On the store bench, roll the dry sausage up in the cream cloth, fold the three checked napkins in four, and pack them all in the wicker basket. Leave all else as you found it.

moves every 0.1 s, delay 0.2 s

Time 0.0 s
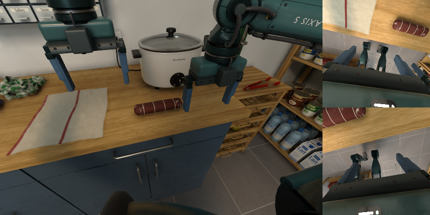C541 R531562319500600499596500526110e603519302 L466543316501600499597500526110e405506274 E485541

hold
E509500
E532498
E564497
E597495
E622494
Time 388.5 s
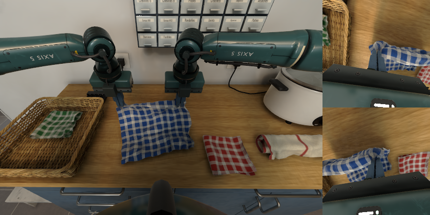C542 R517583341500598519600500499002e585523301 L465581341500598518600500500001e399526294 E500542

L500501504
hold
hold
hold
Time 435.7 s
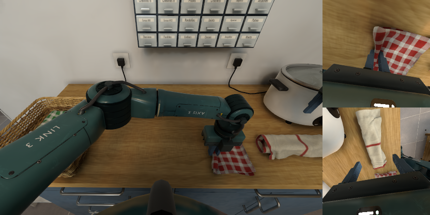C542 R620580315500600500500500400090e634537242 L549614310500600501600500500012e474548302 E500542

L503503500500500500494
L503502500500500500494
hold
hold
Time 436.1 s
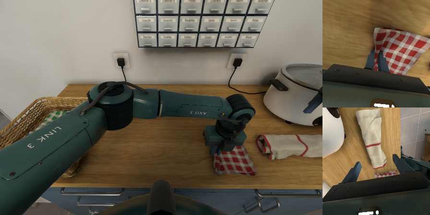C542 R620580315500600500500500400090e634537242 L550614310500600501600500500011e475548302 E500542

hold
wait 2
L499502500500500501508
L497502500500500501510
L496502500500500500506
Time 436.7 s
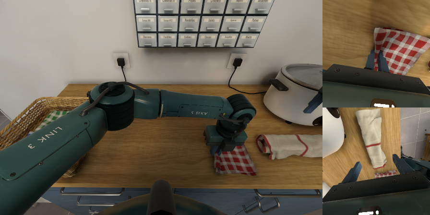C542 R620580315500600500500500400090e634537242 L550614310500600501600500500012e475548302 E500542

L496502500500500500507
L496502500
L496502500500500500514
L496501500
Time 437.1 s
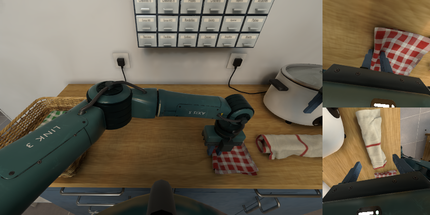C542 R620580315500600500500500400090e634537242 L548614310500600501600500500027e474548302 E500542

L496501500500500500510
L495501500
L496501499
L498498500500500501500
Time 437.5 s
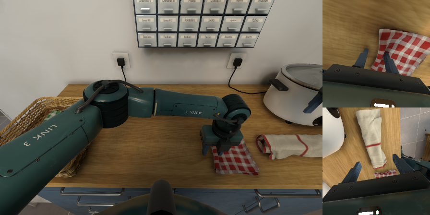C542 R620580315500600500500500400090e634537242 L546614310501600501600499500046e471548303 E500542

L499494500500500501504
L500492500
L500492500
L500492500
